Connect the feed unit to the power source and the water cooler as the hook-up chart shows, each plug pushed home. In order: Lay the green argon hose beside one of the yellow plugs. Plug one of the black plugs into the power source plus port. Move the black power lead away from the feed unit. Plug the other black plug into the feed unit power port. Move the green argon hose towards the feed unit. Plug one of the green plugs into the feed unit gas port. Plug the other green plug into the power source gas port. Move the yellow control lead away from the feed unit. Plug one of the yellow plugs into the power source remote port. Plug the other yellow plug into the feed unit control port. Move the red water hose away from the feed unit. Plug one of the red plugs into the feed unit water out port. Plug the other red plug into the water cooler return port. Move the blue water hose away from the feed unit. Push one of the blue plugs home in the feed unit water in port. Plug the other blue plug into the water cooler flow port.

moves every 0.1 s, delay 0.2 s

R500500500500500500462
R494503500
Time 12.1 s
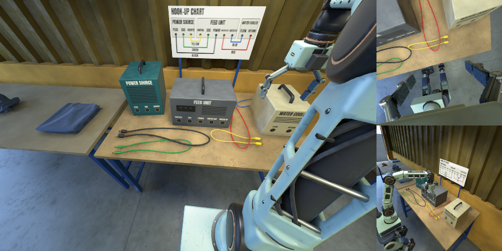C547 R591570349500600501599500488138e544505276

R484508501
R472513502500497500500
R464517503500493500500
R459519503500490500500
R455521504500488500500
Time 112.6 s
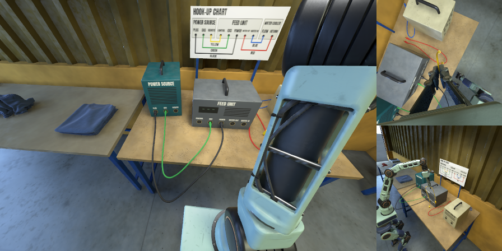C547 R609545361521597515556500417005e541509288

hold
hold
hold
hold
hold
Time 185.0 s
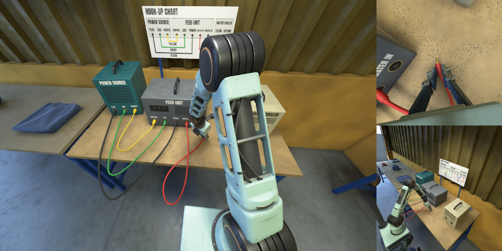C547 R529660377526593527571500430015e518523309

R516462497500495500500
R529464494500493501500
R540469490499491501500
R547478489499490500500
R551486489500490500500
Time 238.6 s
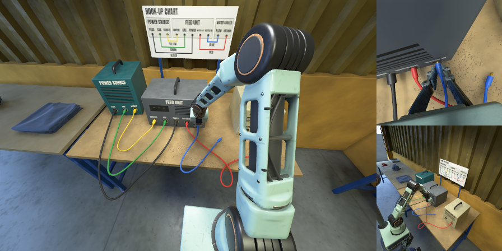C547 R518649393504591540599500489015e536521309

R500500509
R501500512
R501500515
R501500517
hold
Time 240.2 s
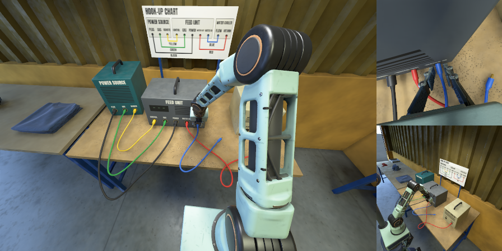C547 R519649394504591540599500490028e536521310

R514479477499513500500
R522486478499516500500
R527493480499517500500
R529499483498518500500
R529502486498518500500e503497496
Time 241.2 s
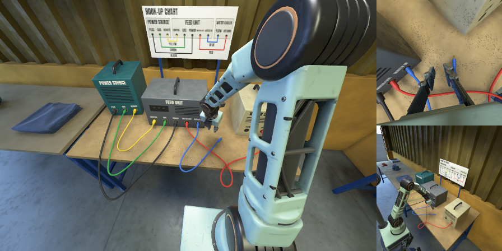C547 R540641376522592531582500443028e536512295

R515519494500505500500
R508513497500502500500
hold
hold
R499500500
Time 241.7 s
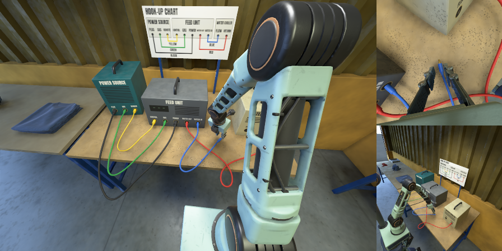C547 R551649371526593526571500430028e536514299

R499501500500500500495
R501507499500501500500
R502513498
R501515499
R500512500
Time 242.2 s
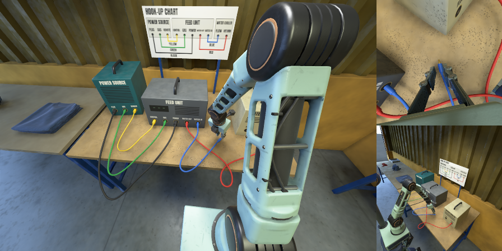C547 R551650371526593526571500429023e536515300

R500512500
R500513500
R500512500
R500509500
R500505500
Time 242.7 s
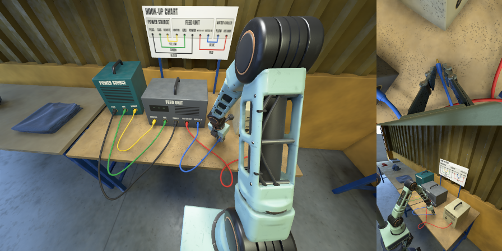C547 R552657370526593526570500429023e533518305

R499503501
hold
hold
hold
R500500500500500500477
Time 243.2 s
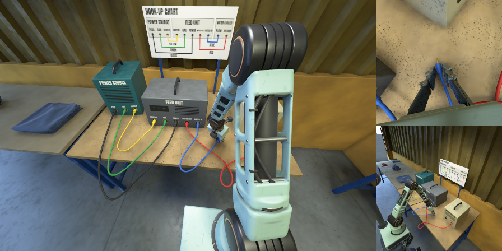C547 R551660371526593526570500429023e531520308

hold
hold
hold
hold
hold
hold
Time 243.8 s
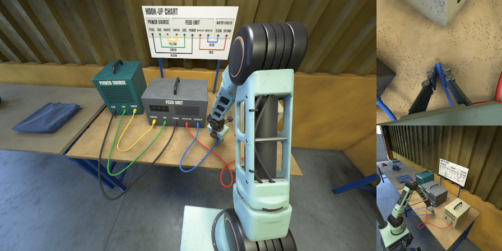C547 R551660371526593526570500429015e531520308

hold
R500488500
R502476499500499500500
R509467496500494499500
R519466494501488499500
R530475491501484500500
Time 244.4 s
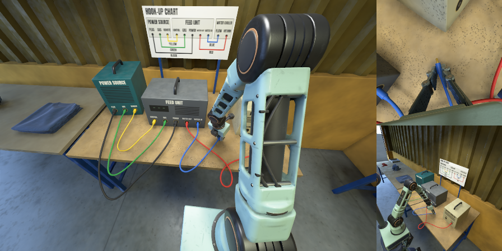C547 R552653370526593527572500430014e534517304

R540486488501482500500
R543493487501481500500
R541496487501481500500
R538498489501483499500
R536499491501485499500e538503483
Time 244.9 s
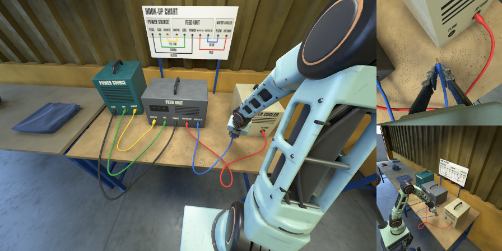C547 R571643364517592536590501456014e548509288

R534501494501486500500e540507483
R535502499501486500500e547512483
R533505504501487500500e547517487
R524508512501490499500e537517497
R513509516501494499500e524516506
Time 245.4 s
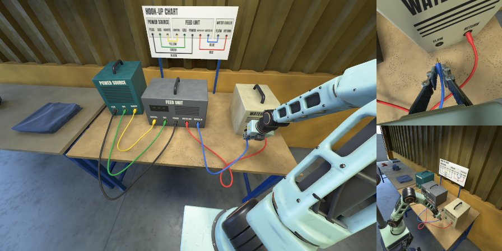C547 R589644361507591541598500482014e570512278

R506508515e511511512
R502506512500499500500e503506512
Re500503507
hold
hold
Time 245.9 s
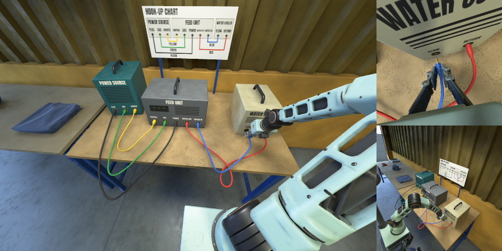C547 R595648368504591542599500490014e582519280

R500500500
hold
hold
hold
hold
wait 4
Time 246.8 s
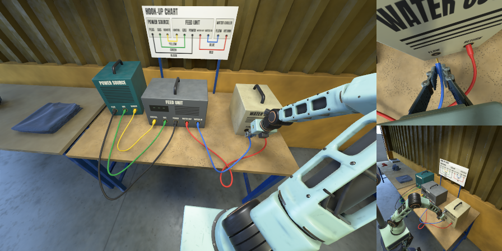C547 R595648368504591542599500489014e582519281

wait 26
R501500503499499500500
R502500506499498500500
R501501507
R500502506
R500503505
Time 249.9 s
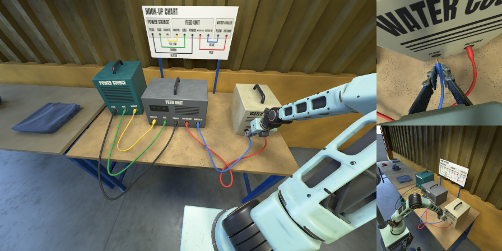C547 R596648370504591541600500491014e583520281

R501503504
R501501503
R500500503
hold
R500499502
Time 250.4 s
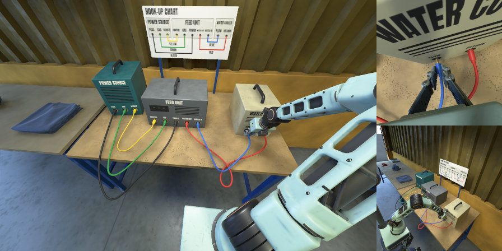C547 R596649372504591541600500491014e584522284

R500499502
hold
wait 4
R500500504
R500500506
R500499508
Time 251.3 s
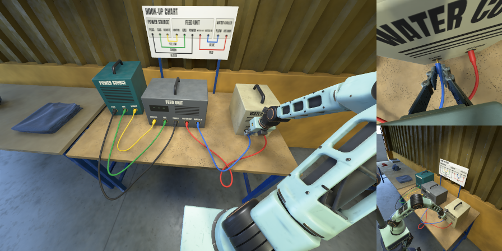C547 R596649373504591541600500491014e584522284

R500499508
R500500509
R501500511
R501500512
R501499514
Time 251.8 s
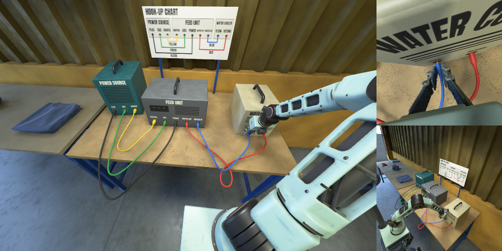C547 R596649375504591540600500491015e584523286

hold
hold
hold
R500500505
R500500501503500499513
R499500500
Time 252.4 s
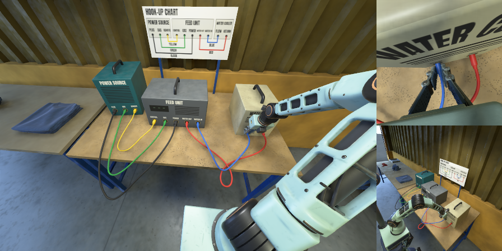C547 R596649376503592539600500491014e584524287

hold
hold
R501499498
R500491493
R500482488
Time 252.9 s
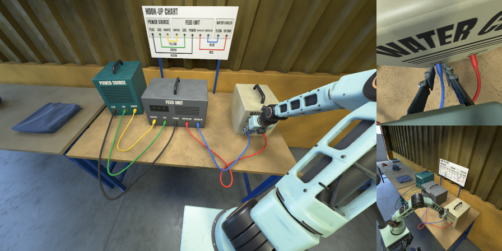C547 R596649376504591541600500491028e583523286

R500474483498503501500
R502469480496506501500
R506463479495508501500
R511460478494510501500e482483474
R519464475494511502500
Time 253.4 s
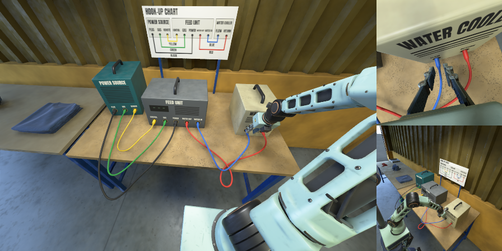C547 R596638369506592539599500486028e579516277

R525471471493511502500
R529480469494510502500
R530489469495508502500
R527494471496506501500
R522497476
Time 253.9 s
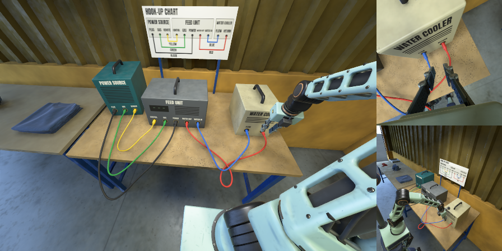C547 R606621354509596528595500468028e571509265

R512499487499501500500
R505500495
hold
hold
hold
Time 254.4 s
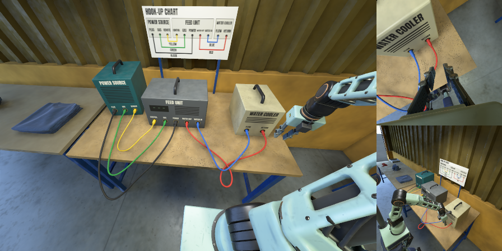C547 R615619344510597524593500462028e570508261

hold
hold
hold
hold
hold
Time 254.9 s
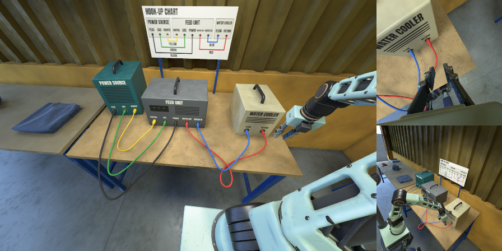C547 R615619344510597524593500462028e570508261

hold
hold
hold
